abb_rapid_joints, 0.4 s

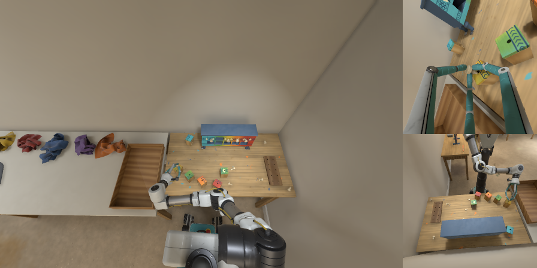R joints 35 -13 -102 74 -15 -103 -69, 472 218 923, 80 -21 -56, -53 15 -83, 15, tips 0 -15 198, 12 6 198, -12 6 198. Torso joints 527. Base. Camera 44 5 2039, 54 4 -84, 8 -100 0
MoveAbsJ [35.2,-13.5,-102.0,74.1,-14.5,-103.4,-69.0], vmax, fine, tool0;
g_MoveTo 15.0;
Set_thumb [0.0,-15.0,198.3];
Set_index [11.7,6.0,198.4];
Set_middle [-12.0,6.3,198.3];
Set_torso [527.5];
Set_base [0.0,0.0,0.0];

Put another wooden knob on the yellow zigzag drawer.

MoveAbsJ [35.1,-13.0,-102.0,73.5,-14.5,-102.0,-68.3], vmax, fine, tool0;
g_MoveTo 0.3;
Set_thumb [0.0,-8.1,196.4];
Set_index [10.4,2.0,197.4];
Set_middle [-10.9,2.5,197.4];
Set_base [-0.1,0.0,0.0];
